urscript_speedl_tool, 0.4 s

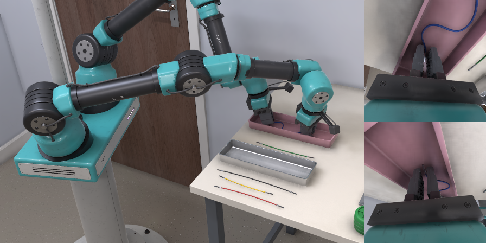R 317 997 1425, -7 96 26, -73 13 -67, 10. L 198 998 1508, 26 96 -9, -22 -3 -97, 10. Camera 1818, -5 54 84, 100 10 0

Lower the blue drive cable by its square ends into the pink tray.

speedl(in_tool([-0.022, -0.011, -0.092, 0.00, 0.00, 0.00]), a=5) # right
rq_move(227) # right
speedl(in_tool([0.024, 0.002, -0.085, 0.00, 0.00, 0.00]), a=5) # left
rq_move(227) # left
